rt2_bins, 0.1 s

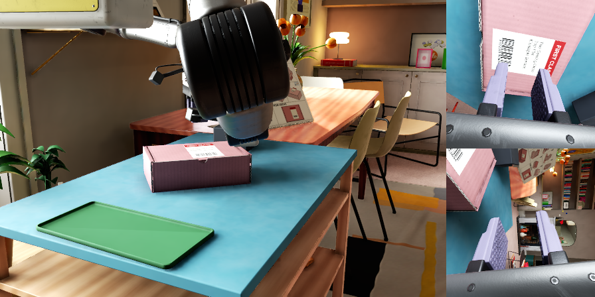R 216 -296 169, 97 17 -17, 16 8 98, 36. L 296 -172 162, 0 0 -100, 88 47 0, 31. Base. Camera -698 -441 341, 95 20 -25, 20 -98 0

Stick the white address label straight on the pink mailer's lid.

0 127 126 133 128 129 128 48 131 136 134 129 128 128 63 128 128 128
